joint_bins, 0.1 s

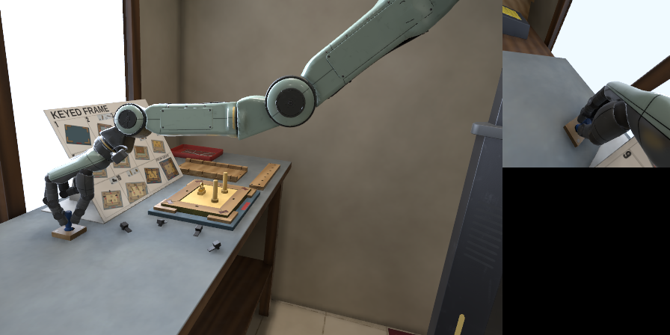R joints -57 41 45 16 -44 -22, 448 696 33, 2 9 -100, 30 95 9, 2, tips 20 45 149, 31 65 150, 8 66 149, -14 52 68. Torso joints 704. Base. Camera -340 678 374, 84 -47 -28, -47 -88 7

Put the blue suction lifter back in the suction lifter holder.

128 128 127 128 128 128 0 128 128 128 128 128 128 128 128 128 128 128 128 128 128 128 128
